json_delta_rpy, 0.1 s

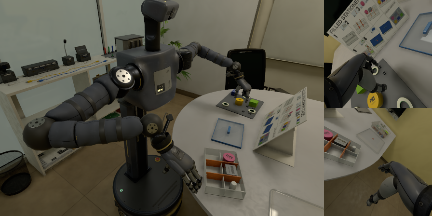R 440 -280 175, 0 0 -100, 97 26 0, 96, tips 15 -12 123, 21 106 124, 4 106 125, -13 107 122, -28 104 102. L 348 575 105, 0 0 -100, -98 19 0, 44, tips 15 -6 125, 15 -87 126, 6 -44 74, -10 -40 66, -21 -39 60. Base. Camera 653 -647 705, -55 66 -52, 76 65 2

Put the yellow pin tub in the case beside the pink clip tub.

{"left": {"position": {"x": -7.3, "y": 23.3, "z": 0.0}, "rotation": {"roll": 0.0, "pitch": 0.0, "yaw": 1.9}}}
